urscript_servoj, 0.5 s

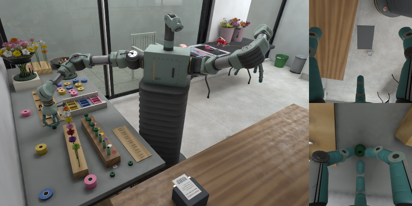R joints 62 83 -87 70 117 -77 -19, 345 -673 35, 0 -1 -100, 91 42 0, 23, tips 0 -22 144, 16 9 143, -16 9 143. L joints 119 28 46 124 11 120 64, 48 502 406, 0 0 -100, 0 -100 0, 142, tips 0 82 147, 71 -41 147, -71 -41 147. Torso joints 395. Base. Camera 1271 154 858, -85 -15 -51, -20 98 4
servoj([1.0789, 1.4539, -1.5234, 1.2148, 2.0488, -1.3361, -0.3247]) # right
rq_move(213) # right
set_thumb([0.000, -0.022, 0.144]) # right
set_index([0.016, 0.009, 0.143]) # right
set_middle([-0.016, 0.009, 0.143]) # right
servoj([2.0766, 0.4959, 0.8000, 2.1652, 0.1990, 2.1028, 1.1136]) # left
rq_move(0) # left
set_thumb([0.000, 0.082, 0.147]) # left
set_index([0.071, -0.041, 0.147]) # left
set_middle([-0.071, -0.041, 0.147]) # left
set_torso([0.395])
set_base([0.000, 0.000, 0.0000])

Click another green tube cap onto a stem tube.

servoj([1.1541, 1.4286, -1.6697, 1.1832, 2.0668, -1.2613, -0.3670]) # right
rq_move(192) # right
set_thumb([0.000, -0.026, 0.146]) # right
set_index([0.022, 0.013, 0.146]) # right
set_middle([-0.022, 0.012, 0.146]) # right
servoj([2.0784, 0.4952, 0.7984, 2.1635, 0.1971, 2.1033, 1.1141]) # left
set_base([0.000, 0.000, -0.0002])
